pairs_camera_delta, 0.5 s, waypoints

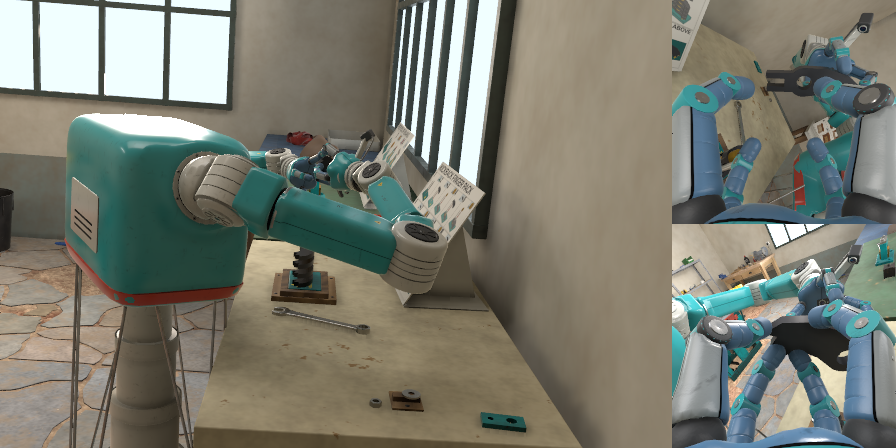R -26 -128 1641, -52 -23 82, 23 89 39, 23, tips 0 -22 122, 34 0 122, 0 15 124, -7 0 121. L -31 -97 1746, 53 26 -81, 30 -95 -10, 64, tips 0 39 123, 39 0 123, 0 -38 123, -38 0 123. Base. Camera 549, 8 -97 -23

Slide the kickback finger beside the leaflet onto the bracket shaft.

R: position x=+0 y=+0 z=+0 rotation rx=+0.1 ry=+0.0 rz=-0.1 grip=-15 thumb thumb_x=+1 thumb_y=+20 thumb_z=-11 index index_x=-32 index_y=+0 index_z=-14 middle middle_x=+4 middle_y=-33 middle_z=-25 ring ring_x=+18 ring_y=+0 ring_z=-11 | L: position x=+39 y=+11 z=-54 rotation rx=+0.6 ry=+1.7 rz=-0.7 grip=+1 thumb thumb_x=+0 thumb_y=+0 thumb_z=+0 index index_x=+0 index_y=+0 index_z=+0 middle middle_x=+0 middle_y=+0 middle_z=+0 ring ring_x=+0 ring_y=+0 ring_z=+0 | base forward=+0 left=+0 turn_left=+0.0
